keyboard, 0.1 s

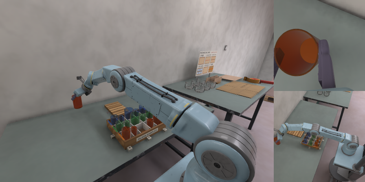R -400 338 796, -67 71 22, 32 1 95, 56. Base. Camera 476, 0 35 94, 100 -1 0

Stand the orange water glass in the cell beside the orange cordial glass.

> d11 r14 s5 q1 x10
